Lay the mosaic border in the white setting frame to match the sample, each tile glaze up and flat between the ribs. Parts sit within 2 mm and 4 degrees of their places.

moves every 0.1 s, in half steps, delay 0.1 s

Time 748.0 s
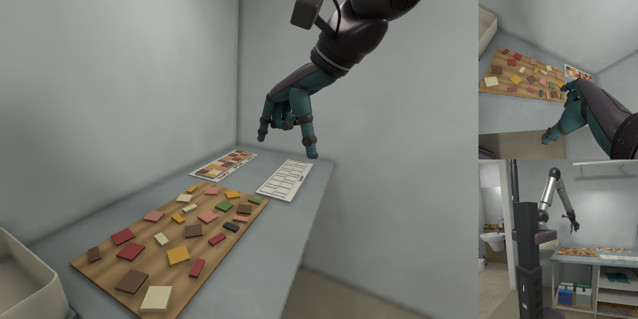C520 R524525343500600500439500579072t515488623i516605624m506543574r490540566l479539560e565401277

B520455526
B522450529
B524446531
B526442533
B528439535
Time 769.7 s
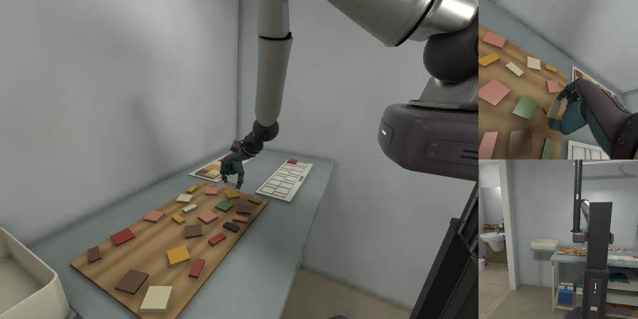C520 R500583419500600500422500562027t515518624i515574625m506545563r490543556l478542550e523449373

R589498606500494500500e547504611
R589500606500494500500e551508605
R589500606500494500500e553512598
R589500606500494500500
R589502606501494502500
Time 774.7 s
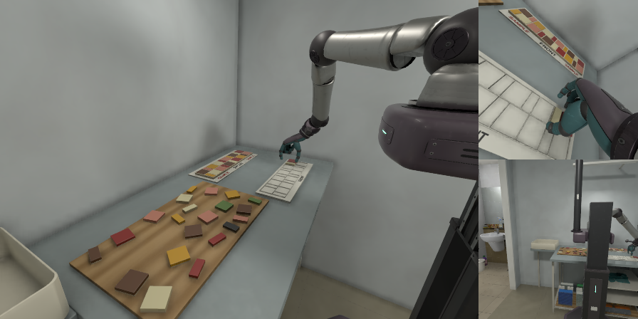C520 R565588499500600500410500544039t515510624i515584625m506543573r490541563l479539558e569474434

R426474394498482501500m500500501
R424480390498482501500r500499501
R422484391498482501500r500499501
R422488391500482500500
R422490391500482500500r500500501
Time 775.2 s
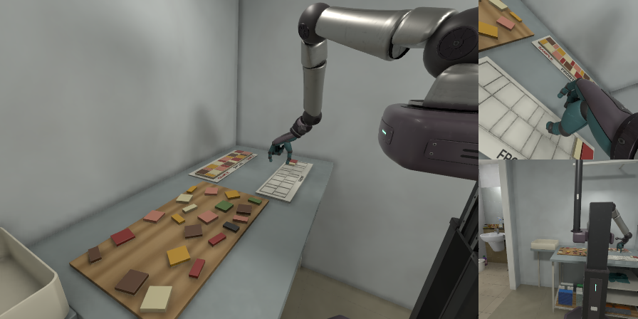C520 R548583475500600500405499531039t515510624i515584625m506544574r490540565l479539559e557460425

R424492390500482500500
R422494389498482501500
R422494391497482499500
R422496391500482500500
R422496391500482500500
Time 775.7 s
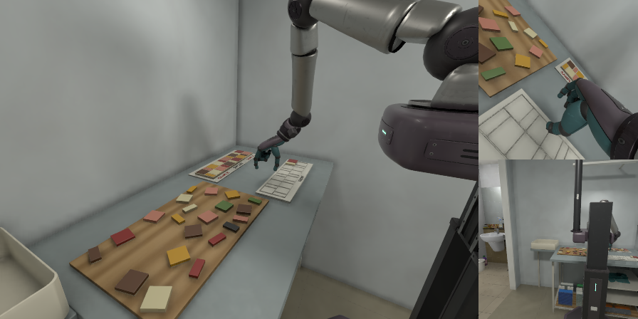C520 R530581451500600500402500518039t515510624i515584625m506544574r490540566l479539559e546452414

R424498390500482500500e455484439
R422498391500482500500e454488435
R424502390500482500500
R422502391500482500500
R424504390498482501500
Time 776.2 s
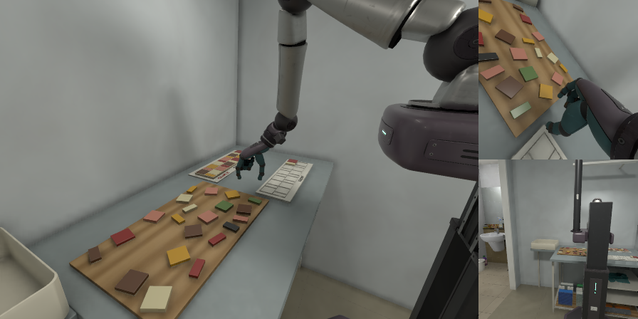C520 R512581426500600500400500504039t515510624i515584625m506544574r490540566l479539559e536448400

R422504391498482501500
R423506393500482500500
R423506393500482500500
R424508390500482500500e467506431
R425510392500484500500
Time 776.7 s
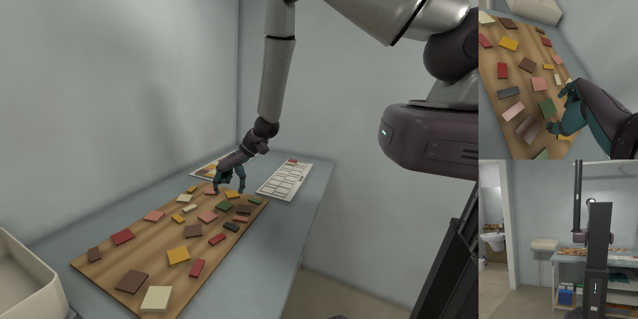C520 R495583402500600500401500490039t515510624i515584625m506544574r490540566l479539559e529447386

R425514392500484500500
R427516398501484502500
R434520408499484503500
R445522421499486503500
R460524441500490500500
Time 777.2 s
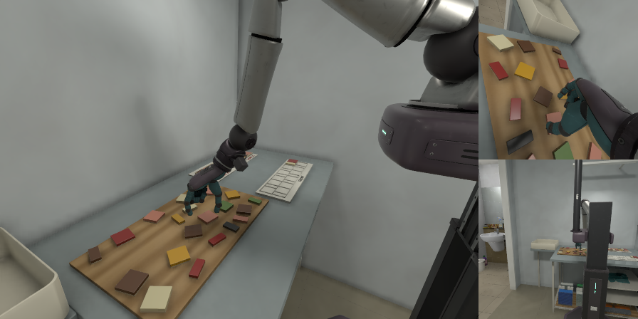C520 R478587379500600500403500477039t515510624i515584625m506544574r490540566l479539559e522450372

R472522459
R486520477
R495514491
R501508497
hold
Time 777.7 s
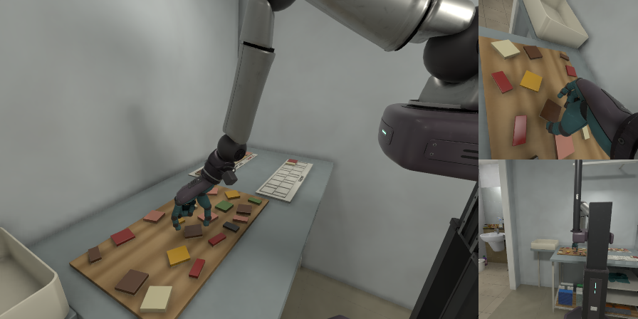C520 R473592371500600500403500474039t515510624i515584625m506544574r490540566l479539559e520455368

R503500501
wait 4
R505498503
hold
hold
hold
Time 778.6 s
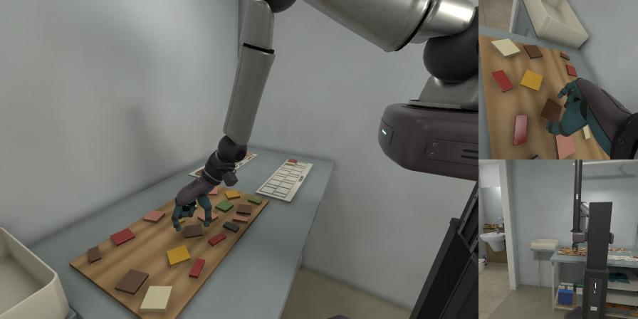C520 R473592372500600500403500474039t515510624i515584625m506544574r490540566l479539559e519456368

R503512503t500504500i500495500
R503524503e491530497
R503524503t500504500i500495500
R503514501t500504500i500495500
Ri500495500
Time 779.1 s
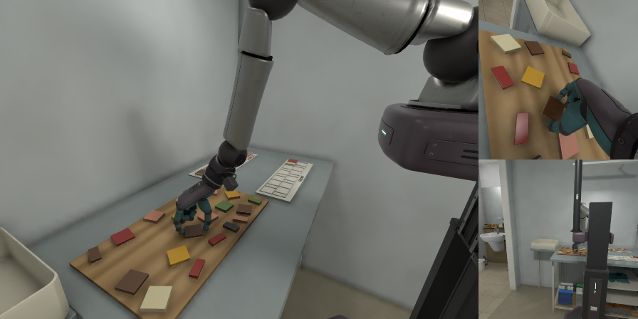C520 R473596372500600500403500474033t515514624i515579625m506544574r490540566l479539559e518459368

Rt500503500i500495500
Rt500504500i500495500
Rt500504500i500499500
Rt500502500i500497500
Rt501506499i501493499m500500498r500500498l500500499
Rt501510498i501488498m500500497r500500497l500500497
R502498499t501511498i501488497m500500497l501500497
R505484503t500512498i501487497m500500497r500500497
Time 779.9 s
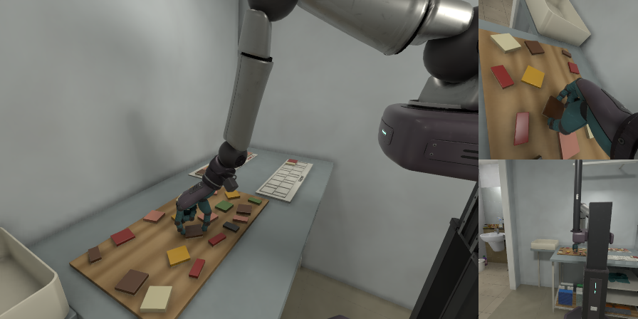C520 R473596372500600500403500474026t515518624i515574625m506544572r490540564l479539558e518460368

R509470508i501487498m500500497r500500497l501501497
R526456534500506500500i501488498m500500497
R544452559500512500500m500500497r500500497
R566458586500516500500m500500497r500500497l500500498
R576466599498518501500e525468551
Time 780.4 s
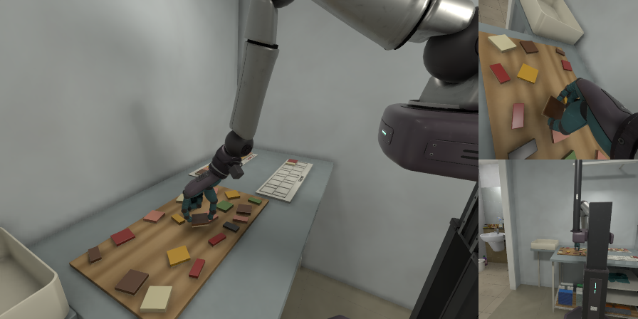C520 R479589379500600500402500478026t515518624i515574625m506544568r491540560l479540554e521453370

R581474606498518501500i502488498m500500497r500501498l500500498
R581480608500518500500
R581486608500518500500
R582488610500518500500m500501498r499501499l500501499
R581490608500518500500
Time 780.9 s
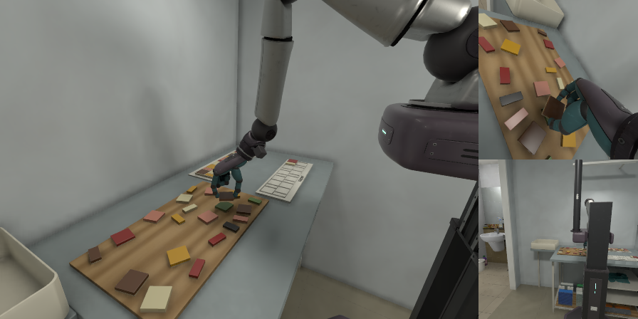C520 R496584403500600500400500492026t515518624i515574625m506544564r491541558l479540552e527448383

R584492609500520500500e533502563
R583494608500520500500r500501499l500501499e532506561
R584494609500518500500e535510562
R581496608500518500500
R581498608500518500500
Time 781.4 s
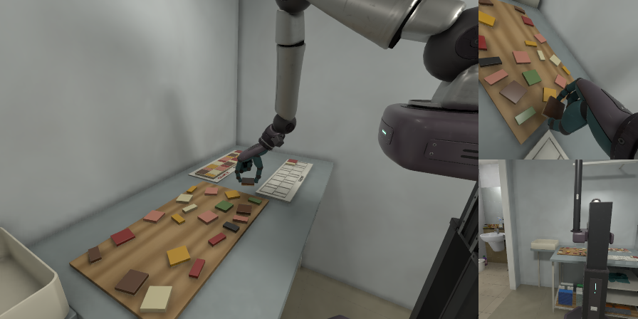C520 R514582427500600500400500507027t515518624i515574625m506545563r490542556l478542551e534448398

R583500608500520500500
R581500608500520500500
R583502608500520500500
R581502608502518499500
R583506608502518499500
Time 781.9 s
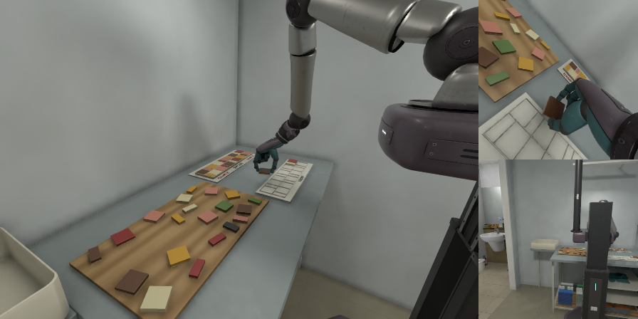C520 R532583452500600499402500522027t515518624i515574625m506545563r490542556l478542551e544452412

R581506608502518499500
R581508606500518500500
R581510606500520500500
R581514606500520500500
R580516602502518499500
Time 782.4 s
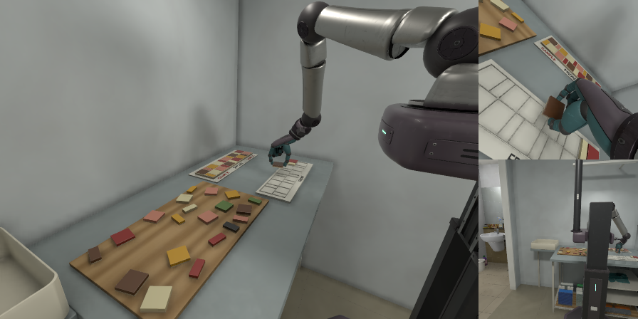C520 R550585477500600499407500536027t515518624i515574625m506545563r490542556l478542551e556460424

R569518591502516499500
R561520577502514499500
R544520559501512502500
R533520542503508501500t502512498r500501500
R520518523
